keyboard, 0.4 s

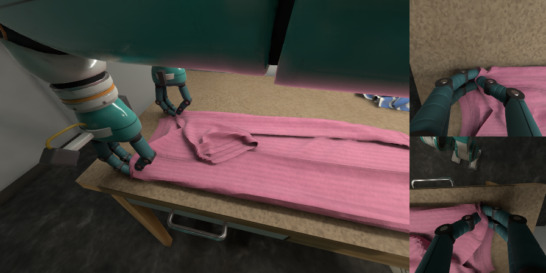R -137 235 164, 5 100 0, -98 5 20, 0, tips 0 -2 141, 12 13 145, -12 15 144. L -88 234 369, 4 100 1, 98 -4 -21, 0, tips 0 6 141, 12 -6 146, -12 -8 142. Base. Head 34 43. Camera 1051, 0 68 73, 100 0 0

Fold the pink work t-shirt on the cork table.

R> r2 thumb 0 1 0 index 0 -1 -1 middle 0 -1 -1 L> r2 s1 thumb 0 -4 -1 index 0 5 -2 middle 0 3 0
